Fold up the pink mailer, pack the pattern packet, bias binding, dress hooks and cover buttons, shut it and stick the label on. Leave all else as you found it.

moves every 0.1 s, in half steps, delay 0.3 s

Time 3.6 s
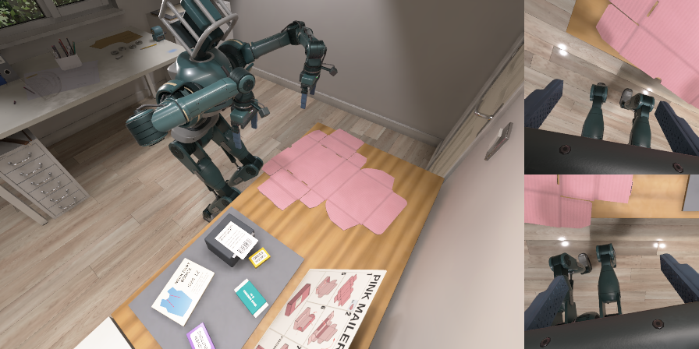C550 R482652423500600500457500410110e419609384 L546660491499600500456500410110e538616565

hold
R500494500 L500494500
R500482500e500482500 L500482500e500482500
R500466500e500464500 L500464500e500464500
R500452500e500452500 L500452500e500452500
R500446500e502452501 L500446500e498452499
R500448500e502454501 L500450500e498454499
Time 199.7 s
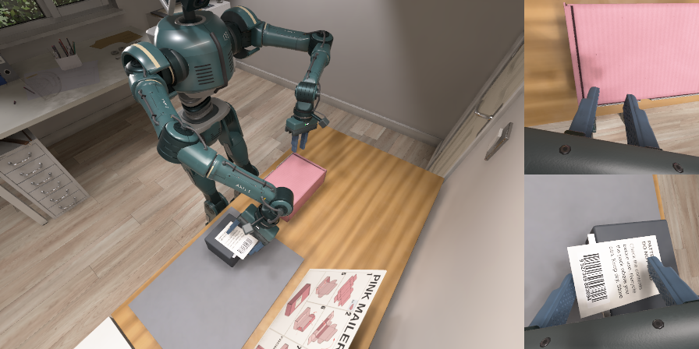C550 R479681336444582487427458554082e445605364 L529667421495598482417485446030e553604502

R491480506500500500490
R496488502
R504498498499500502479
R510502495
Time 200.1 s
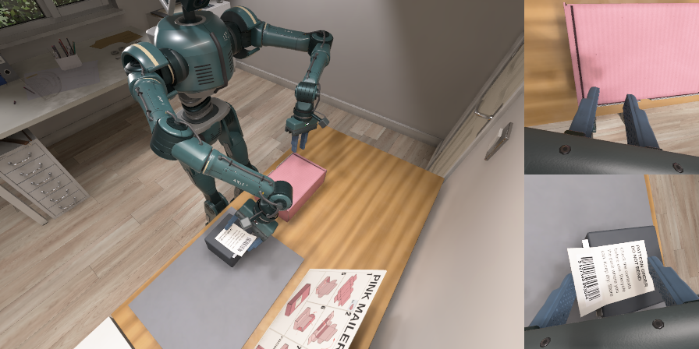C550 R477676337444582487427458554081e442600363 L529667421495598482417485446030e553604502

R510504495502500501485
R506502494
R506504494500500500485
R508502495
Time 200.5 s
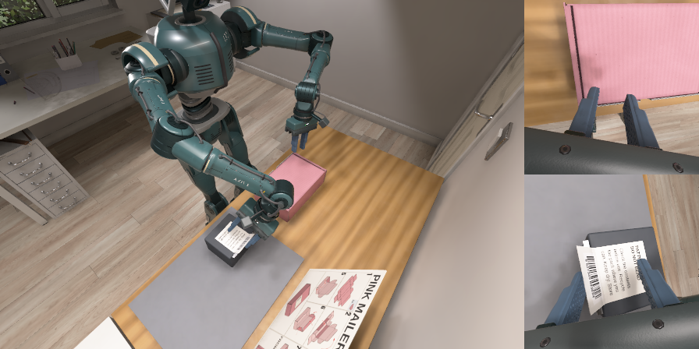C550 R479676336443581487427458554051e444601364 L529667421495598482417485446030e553604502

R509502494500500500484
R509502494
R509504494500500500485
R508504495
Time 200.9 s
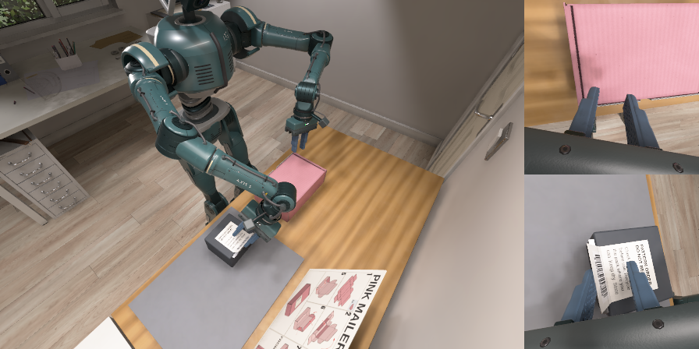C550 R480677335443581487427458554027e446602365 L529667421495598482417486446030e553604502

R506502494
hold
R503500499
hold
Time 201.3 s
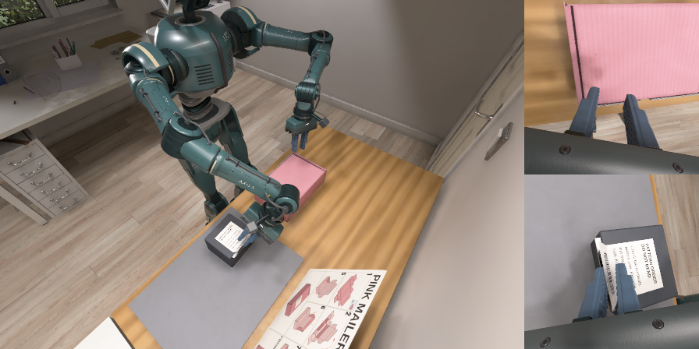C550 R482678334443581487427457554012e448604366 L529667421495598482417486446030e553604502

R500500500500500500488
hold
hold
hold
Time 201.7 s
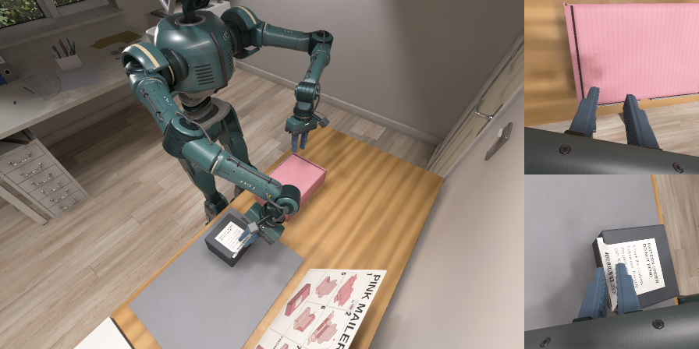C550 R482678334443581487427458554009e448604367 L529667421495598482417486446030e553604502

R495482504
R485450512
R474426519
R471418520e451436476
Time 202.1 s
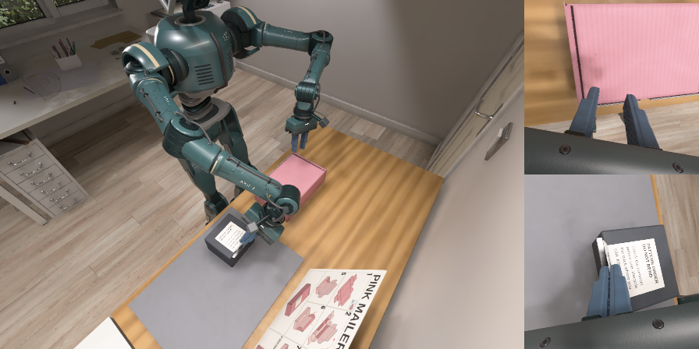C550 R482676334443581487427458554000e448603366 L529667421495598482417485446030e553604502

R474418519
R474416519
R479434515
R489468507
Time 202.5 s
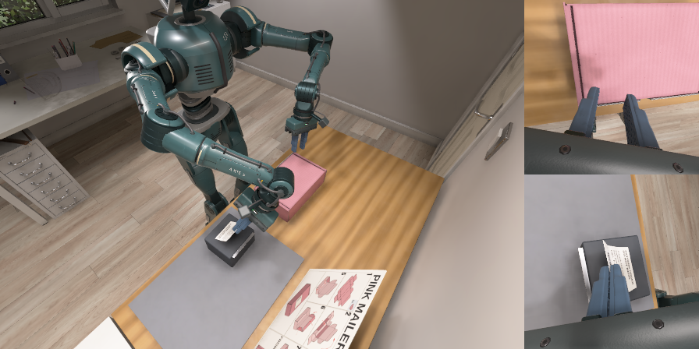C550 R476660338444582487427458553000e438591361 L529667421495598482417485446030e553604502

R498494503
hold
hold
R506502509502486504500
